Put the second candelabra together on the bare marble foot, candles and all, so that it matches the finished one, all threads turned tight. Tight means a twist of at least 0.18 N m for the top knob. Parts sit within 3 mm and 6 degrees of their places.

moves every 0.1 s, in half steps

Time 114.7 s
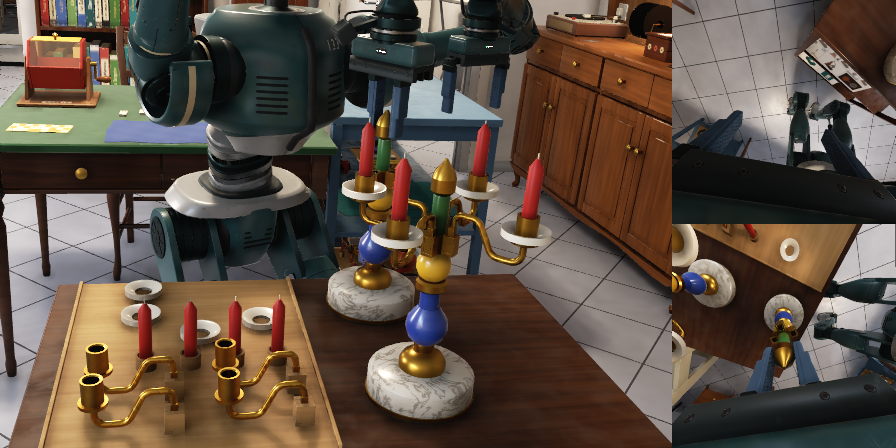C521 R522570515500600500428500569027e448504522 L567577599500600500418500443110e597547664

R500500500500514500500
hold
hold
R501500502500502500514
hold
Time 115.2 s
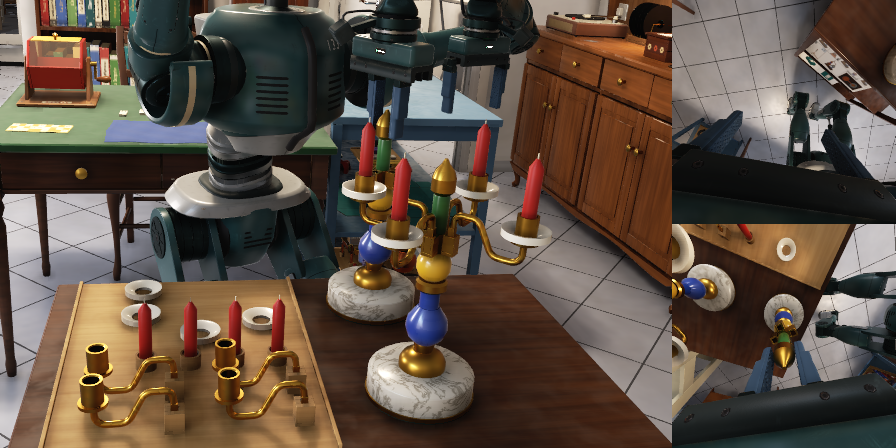C521 R522570515500600500430500571033e448504522 L567577599500600500418500443110e597547664

hold
hold
hold
hold
R500500500500464500500
R499500498500428500500
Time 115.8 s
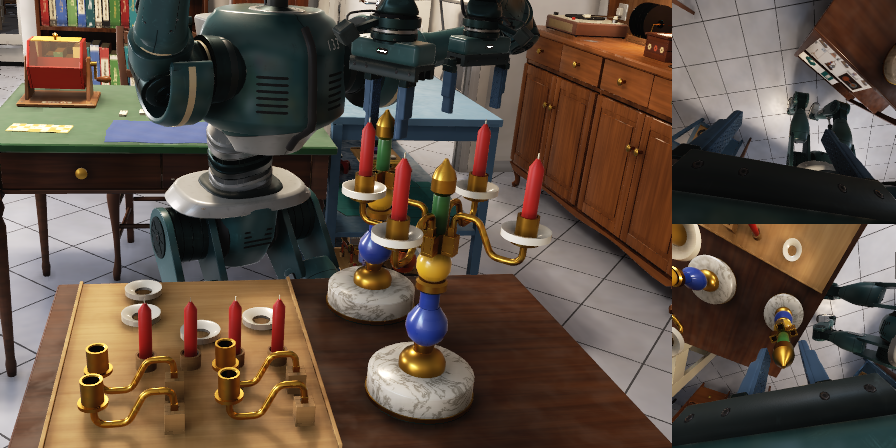C521 R522570516500600500418500558040e448505521 L567577599500600500418500443110e597547664

R501500497500406500500
R502500499500396500500
R500500500499392498500
R499500498499394498500
R499500498500402500500
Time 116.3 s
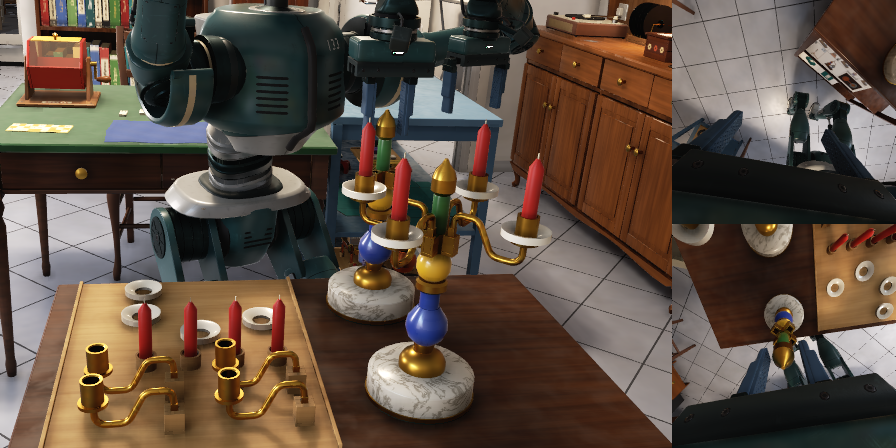C521 R522570515500600500406500466040e447513513 L567577599500600500418500443110e597547664

R500498500500416500500
R500488500500446500500
R500472500500474500500e500492507
R500444500500484500500
R497420495500480500500
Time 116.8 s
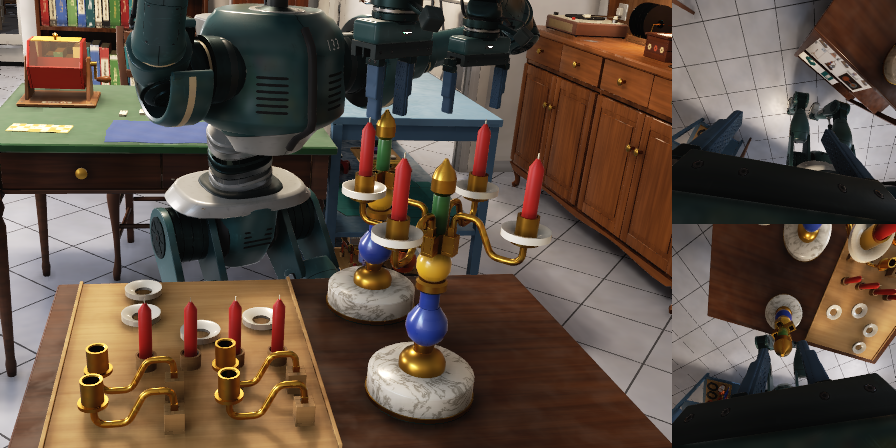C521 R522561515500600500426500433040e447514512 L567577599500600500418500443110e597547664

R487420477500474500500
R475436457499470498482
R462468434499470498500
R453498418500470500500
R449524409500470500500
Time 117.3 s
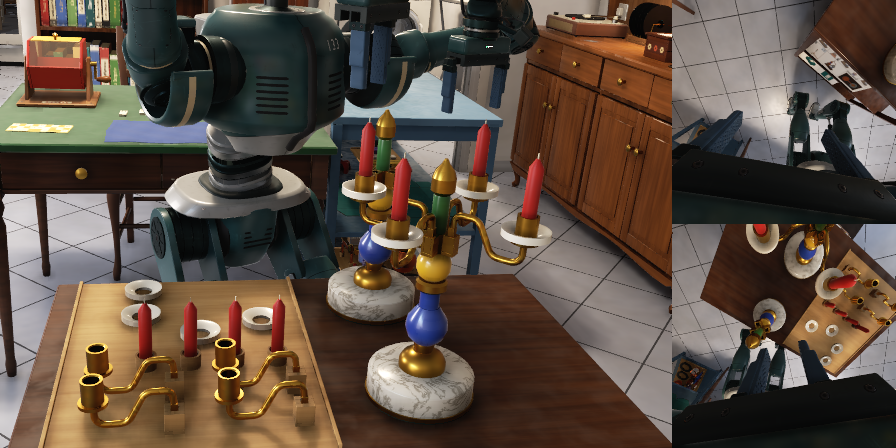C521 R513551499501600500447501415040e441515510 L567577599500600500418500443110e597547664

R449540409500472500500
R450554410497472499500e456536472
R454560415497472499500e459538475
R455568421499472498500e461542476
R459576426500472500500
